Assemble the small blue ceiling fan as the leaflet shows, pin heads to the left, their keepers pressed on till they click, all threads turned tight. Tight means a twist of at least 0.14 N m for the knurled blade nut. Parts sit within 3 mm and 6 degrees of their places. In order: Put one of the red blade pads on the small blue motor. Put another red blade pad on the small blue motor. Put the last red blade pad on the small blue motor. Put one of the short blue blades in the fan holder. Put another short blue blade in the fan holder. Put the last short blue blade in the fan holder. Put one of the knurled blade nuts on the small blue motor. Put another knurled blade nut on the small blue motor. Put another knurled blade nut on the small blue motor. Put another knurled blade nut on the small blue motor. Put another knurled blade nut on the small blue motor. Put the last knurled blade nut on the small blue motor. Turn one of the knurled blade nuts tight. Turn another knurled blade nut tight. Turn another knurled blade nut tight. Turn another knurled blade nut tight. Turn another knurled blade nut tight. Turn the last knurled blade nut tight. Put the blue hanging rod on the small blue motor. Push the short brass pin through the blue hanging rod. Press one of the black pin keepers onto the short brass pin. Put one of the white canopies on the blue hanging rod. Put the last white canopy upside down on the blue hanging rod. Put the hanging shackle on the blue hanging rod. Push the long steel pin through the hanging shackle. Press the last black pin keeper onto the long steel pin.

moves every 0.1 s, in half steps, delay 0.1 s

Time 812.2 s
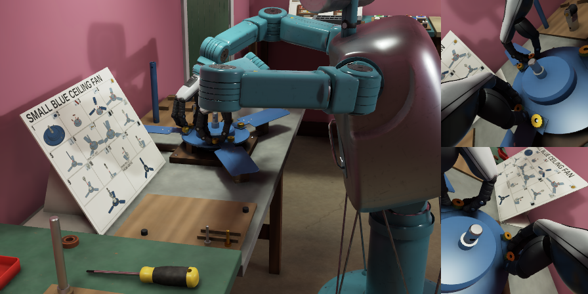C520 R475631652500600500419500442020t514529624i524564625m507564625e540573722 L494631620500600500597500475017t521469624i524436626m505440624e498575543

Rm500499500
Rt501504500i499496500m500495500 Lm500502499
Rm500495500
Rt501499500i500496500m500496500
Rt501503499i500500499m500499499 Lm500502499
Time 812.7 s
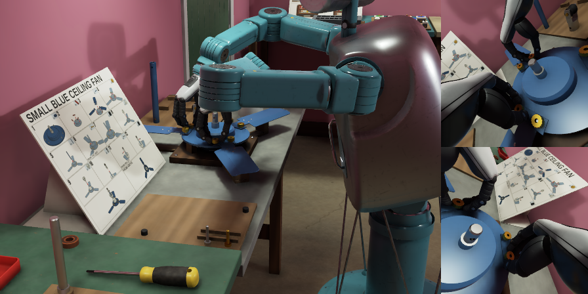C520 R475631652500600500419500442015t515530624i524560625m507560625e540573722 L494631620500600500597500475017t522469624i524436626m505440624e498575543

Rt502513496i499496498m499495497
Rt502522493i498492497m499492496 Lm500503499
Rt502524491i498490497m499490495
Rt503525490i498489496m499490495
hold
R501498498500502500500 L500500500500502500500
R501498498500508500500 L500500500500506500500
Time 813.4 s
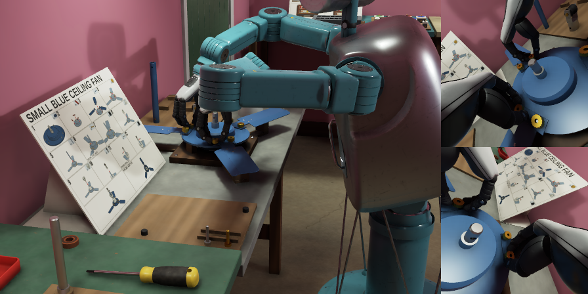C520 R475631652500600500418500442010t514534623i523560625m505558624e540573722 L494631620500600500597500474016t521469624i524436626m505441624e498575543

R499498498500514500500t504523491 L500500500500512500500
R501500498500532500500 L502500501500532500500
R501500498500556500500t505522491m501492496 L502500501500558500500
R499498498500576500500 L501500498500578500500e523500430
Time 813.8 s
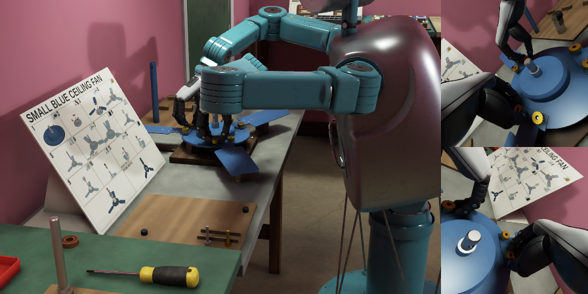C520 R475631652500600500407500463009t511534623i523559624m505558624e539571721 L494631620500600499588500452016t521469624i524436626m505441624e500576537

R499498498500590500500t507520492i498490496m500493497 L501500498500588500500m501502499
R498498499500592500500i498491497e466486441 L500500500501590498500
R498500501502590501500t508520493m499490496 L502500501501590498500
R499498504502570501500i499493498m500489495 L501498502502568501500t500501500m500501500
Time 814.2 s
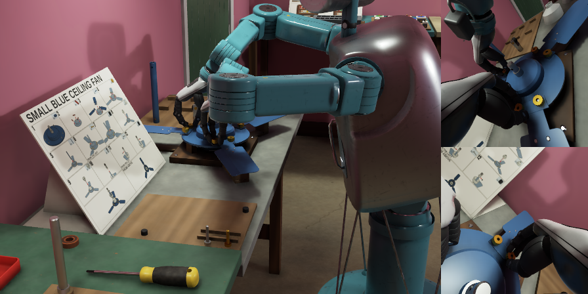C520 R475631651501600499404501527009t508534622i523557624m506560625e533569709 L493632620500600499541499409015t522469624i524436626m506442623e505576525

R501498504501536502500 L503498503504534501500
Rt513519493
Rt512517494m499493497 Lm500500501
R499500498t511515495m499494498 Lm499500500
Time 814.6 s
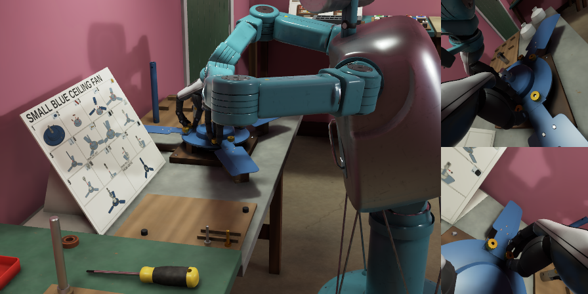C520 R475631652499600500409500542008t510535623i524559625m506557624e531569706 L494631620500600501527501404017t521470624i524436626m506442624e505577525

Rt506508498i499496499m500497499 Lt498502500i500498500m500495500
Rt499500500i500499500m501501500 Lt496502500m501493501
Rt500499500i500501500m501502500 Lt495502500m501492501
Rt500499500i500502500m500502500 Lm501496501
Rt501499500i500503500m500503500 Lt498501500
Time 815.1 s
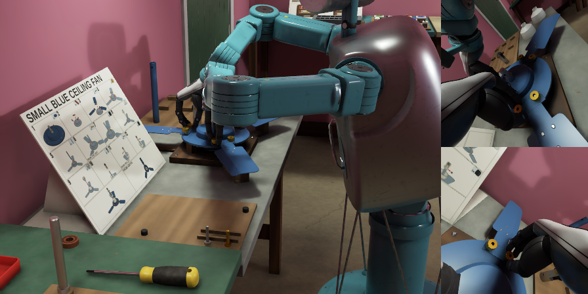C520 R475631652499600500409499542011t509533623i525560625m507558624e531569706 L494631620500600500527500404023t517472624i524434626m506434625e505577524

Rt501498500i500503500m500503500
Rt501496500i500503500m500504500 Lt499500500
Rt502496500m500504500 Lt499500500
R500500500t501498500m500502500
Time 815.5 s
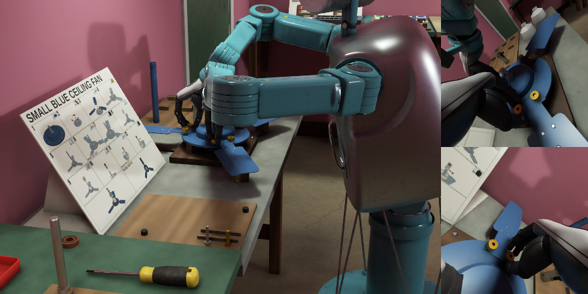C520 R475631652499600500409499541018t509530623i525563625m506563624e531569706 L494631620500600500527500404024t516473624i524434626m506433625e505577524

Rt503499500i500502500m500502500
R500490500t503499501i499502500m500502501 L499490502
R502474501501498498500t504499501 L499472502500498500500e501478502
R508470502501484498500 L495452505500484500500
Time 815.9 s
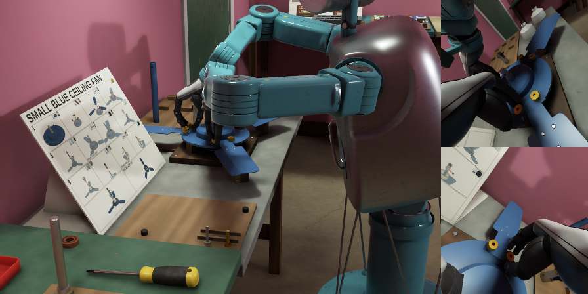C520 R475630652500600500409500541023t513528624i524565625m506566625e531567706 L494630620500600500527500404024t515473624i524434626m506433625e505575525

R519478505500464500500e525482540 L488442513500462500500
R529488508500446500500e534490559 L479440523498440499500
R534494511500432500500e543500571 L474444528498424499500
R538498512498424499500e550508575 L471458530500416500500
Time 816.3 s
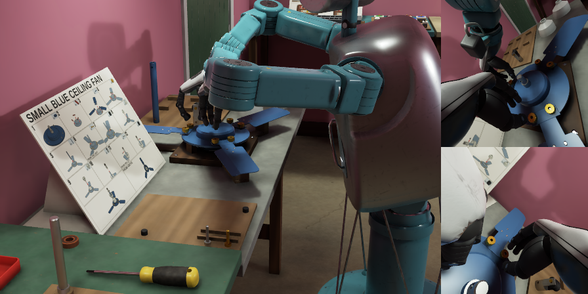C520 R480626653500600501401500512024t515527624i524566625m506566625e538566717 L490618623500600499557499418024t515473624i524434626m506433625e503566532

R543498511498420499500e552508568 L471476532502414501500
R543498509500418500500e550514561 L469490531500414500500
R543500511501418498500e544518551 L469500531500414500500
R543500511499418498500e539520541 L469504531499412502500
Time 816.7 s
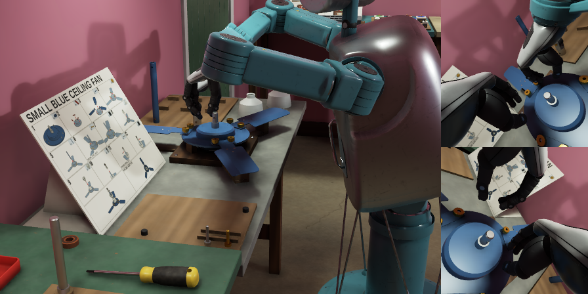C520 R489625656500600501411500455024t515527624i524566625m506566625e548568730 L484613630501600500594499467024t515473624i524434626m506433625e501559551

R541496511498418499500 L471502532499412502500
R541496511498420499500 L471510532500414500500
R539500510501422498500 L471528530498416499500
R535500507501428498500 L474542528498424499500e511532598
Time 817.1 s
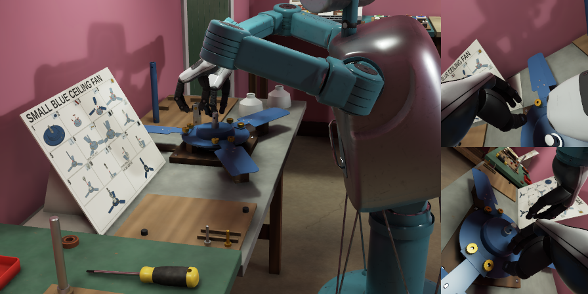C520 R497625658499600500451500413024t515527624i524566625m506566625e553574736 L477615636501600501595499530024t515473624i524434626m506433625e501560574

R531500506499438498500 L479546523499434502500
R526502505499452498500 L483540516499450502500e509544558
R515504504501468498500 L489532511499468502500e506540539
R508504502500482500500 L494522507500484500500e503528519
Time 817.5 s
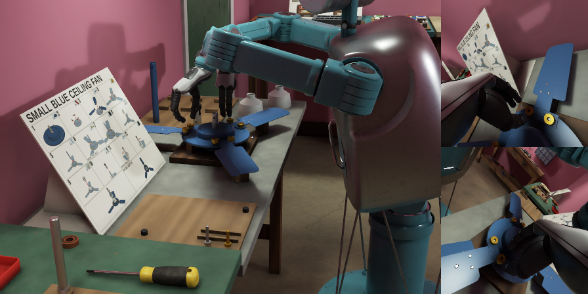C520 R504625660500600500493500400024t515527624i524566625m506566625e552578735 L473624641500600500572500570024t515473624i524434626m506433625e503568588

L498510501500494500500
R502502501 L500502500
hold
hold
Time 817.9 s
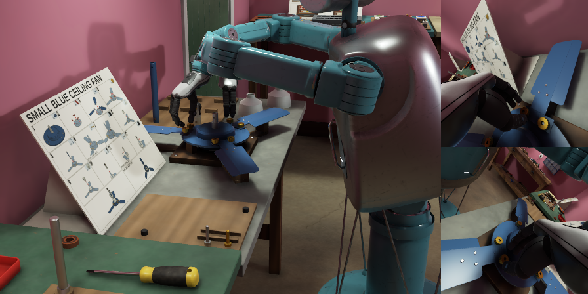C520 R504625660500600500496500400024t515527624i524566625m506566625e552578735 L473625641500600500570500572024t515473624i524434626m506433625e503570589

R500512500t501501500 L500512500t500498500i500502500m500501500
R500524500t501507499i500498500m500497499 L500522500t500494499i500504499m500503499
R500526500t500502500i500500501m500499500 L500524500t500498500i500501500m500501500
R500520500t501507498i500497499m500497499 L500518500t500501500
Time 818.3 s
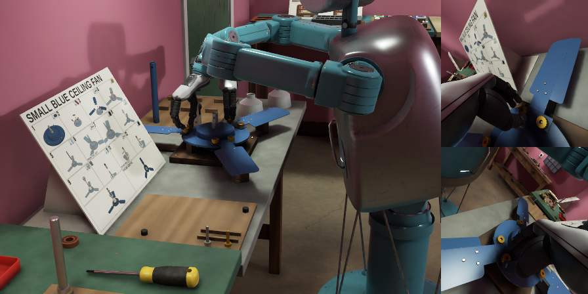C520 R504629660500600500496500400019t515531624i524565625m506565625e551580735 L473629641500600500570500571019t515469624i524436625m506435625e503572589

R500510500t500498501i500499500m500501501 L500510500
Rt500497501m500501501
Ri500501501
hold
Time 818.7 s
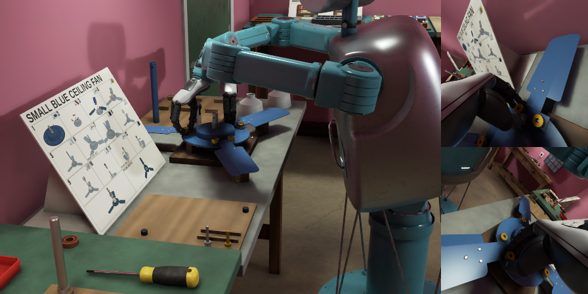C520 R504630660500600500496500400021t515529624i524565626m506565625e552581735 L473630641500600500570500571021t515471624i524435626m507435625e503573589

Rt500503500i500497500m500497500 Lt500498500i500503500m500502500
Rt500505500i500494500m500495500 L500500500500502500500t500496500i500506500m500505500
R500500500500504500500t500505500m500494500 L500502500500504500500e497508495
R500500500500508500500t500502499i500499499m500499499 L500500500500506500500t500496500i500501499m500505500
R501500498500510500500t501511496i499496497m500497497 L500500500500510500500t500496499i499504499m500501499
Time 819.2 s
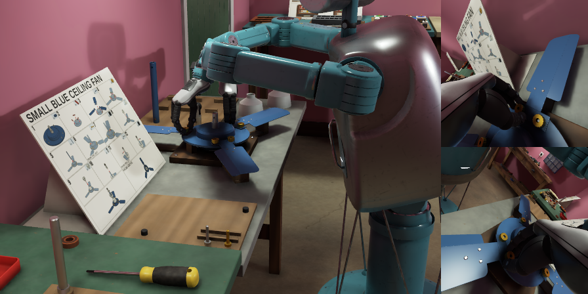C520 R504630660500600500493500400014t515531625i524560626m506560626e552581736 L473630641500600500572500570014t515469624i524439626m507440625e502574588

R500500500500516500500t502519493i498492497m499493496e509486506 L500500500500518500500t501486495i498509497m499505497
R500500500500528500500t503524491i498490497m499491496 L500500500500528500500t502483494i498511497m499507497
R501498498500550500500t503525490i498489496m499490496 L500500500502548501500
R501498498500570500500t503525490i498488496m500490496 L500500500502570501500t501484495i499512496
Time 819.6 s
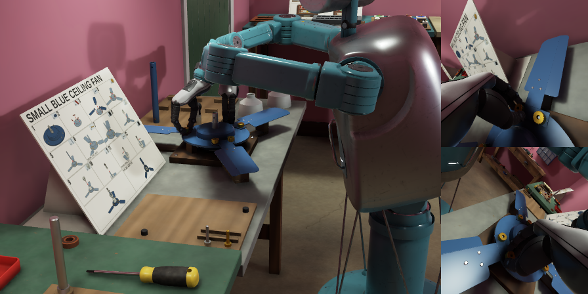C520 R504631660500600500477500403010t515534624i523559625m506559624e555578738 L473631641500600500582500557011t516466624i523440626m506441624e500573582

R499500498500580500500t503525490 L500500500500580500500m500506497
R501500498500582500500 L500498500500582500500t501482494i498512496m500507497
R500500500500584500500t503522491i498490496m500492496 L500498500500582500500t501481493
R500500500500588500500t503520493i499491497m500493497 L500500500501588498500t501482493i497510496
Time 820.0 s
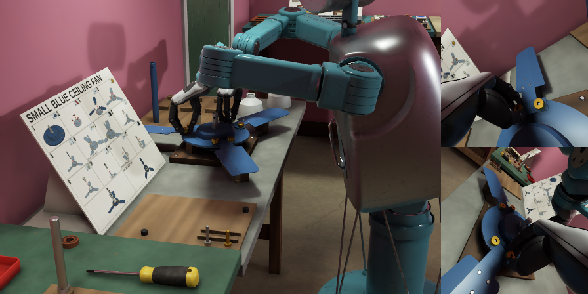C520 R504631660500600501422501437010t515534624i523559625m506559624e557573739 L473631641500600500600500494010t516466624i525441625m505442624e497572567

R500500500500594500500t503519493i499492497 L500500500501594498500t500484494m500506497
R498500499500598500500t503517494m499493497 L500500500500596500500t500489496i498507497m501504498e499508425
R498500499500600500500 L500500500500596500500t500488496i498508497
R498500499500596500500t503516495i498493498m499494498 L500498500501594498500t500484495i498510497m500506498
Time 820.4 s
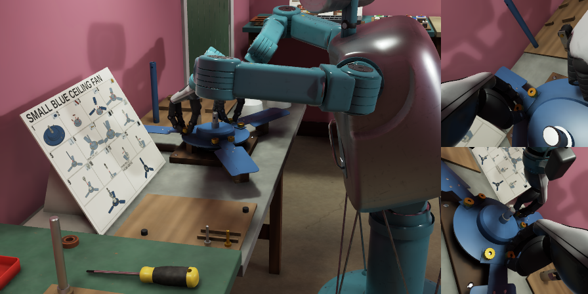C520 R504631660501600500400501493010t515534624i524559625m506559624e547572730 L473631641500600499578500438010t516466624i524441625m506441624e497574552

R498500499502590501500e435494425 L499498502502590499500t501483494m500507497
R500500500502586501500e444484423 L499498502502586501500
R500500500502586499500e453462419 L499498502502584501500t501484494m500506497
R500500500502586499500t503515495e464440416 L501498502500584500500e495558528
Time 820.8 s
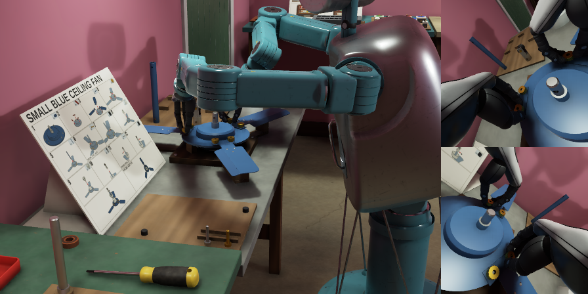C520 R504631660500600499417500555010t515534624i524559625m505559625e536569715 L472631641500600500525500403010t515466624i524441626m506441624e497579549

R500500500502590499500m501495498e474430412 L501498502499590502500t501485495i498508497m500505498e497568551
R499500502501598498500t502514495i499493497e479450416 L500500500500600500500t501485495
R499498502501590498500m500495498e484474436 L502498501500590500500t500486495m500504498
R502500501502552499500 L503498503500552500500
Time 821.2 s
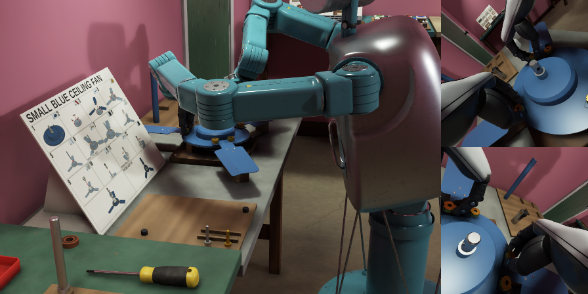C520 R504631660500600499469501595011t515534624i524559625m506560625e531558699 L472631641500600501459501409010t516467624i524441626m506441624e496589562

Rt503516495
R502498501 Lt500484495i498509497
hold
Lm500505498
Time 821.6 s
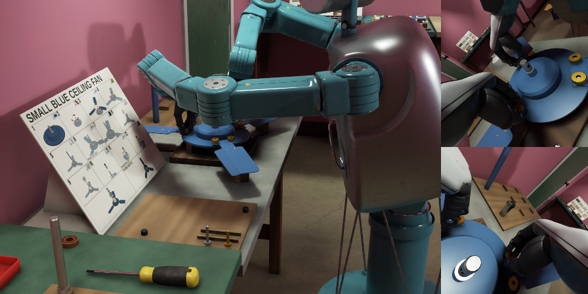C520 R504631660500600500483500599010t515534624i524559625m506560625e531558697 L472631641500600501447501415010t516467624i524441626m506442624e496589565

hold
R501498502 Lm500504498
hold
hold
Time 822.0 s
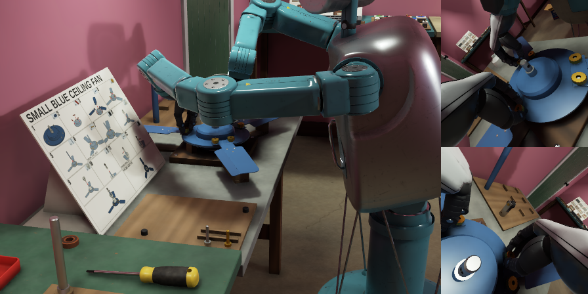C520 R504630660500600500483500599011t515534624i524559625m506559625e531558698 L472631641500600501447501415010t516467624i524441626m506442624e496589565

R501498502500498500500t502510497i499495498m500496498 L502500501498498499500t500491497i499505498m500502499
R501498502500494500500t500502500i500499500m500499500 L502500501498494499500t500498500i500501500m500501500
R499496502500484500500t500499500i500501500m500501500 L502500501498484501500t500501500i500499500m500499500
R499498502500470500500t500499500i500502500m500502500 L502500501498470501500t500501500i500498500m500498500
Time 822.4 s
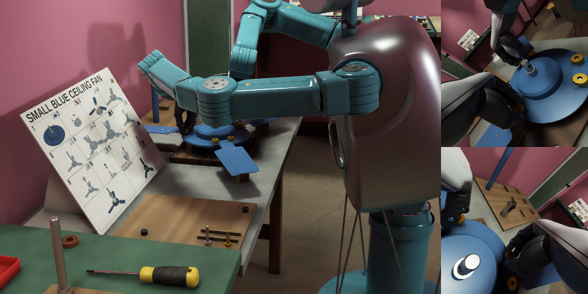C520 R504630660500600500477500597013t515532625i524560625m506560625e531558698 L472631641500600500452500412013t516469624i524441626m506441625e496589563

R500498500498440499500t500499499i500502500m500503500 L500500500500440500500t500501500i500498500m500498500
R500500500498414499500t500499499i500503500m500503500e527484553 L500500500500412500500t500501500i500497500m500497500
R502500501500406500500t499499499i500502500 L502500499500404500500
R502500501500408500500i500501500e538492566 L502500501500408500500t501501499
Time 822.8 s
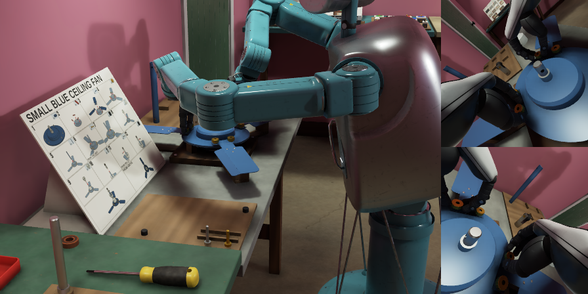C520 R504630660500600500430500571018t516530624i524563625m506563625e536555708 L472631641499600499505499400018t515470624i524437626m506438625e497586551

R500500500500408500500 L500502500502410499500i500498500m500499500
R500500500500408500500i500501500m500501500e552502578 L500498500502408499500t500501500m500499500
R500500500498406499500t500500501 L500498500500404500500t499500501
R499500502498400499500e567516582 L499500502500398500500m500499501
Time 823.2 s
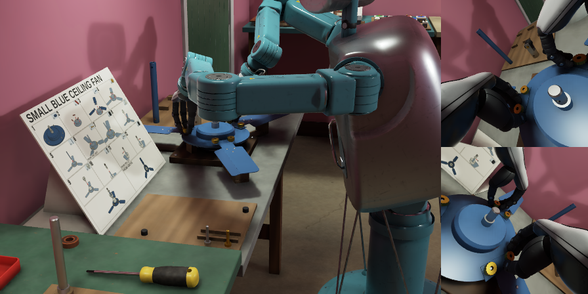C520 R504630660501600501401501510019t515530624i524564625m506564625e546556724 L473631641500600499567499425020t516471624i524436626m506437625e497581550

R499500502498398499500 L499500502500396500500
R502500501500410500500e549500542 L500498500500408500500e498496545
R500500500498422499500e532486519 L498498499500420500500e501496535
R498498499498428499500t500499500 L500500500498426499500
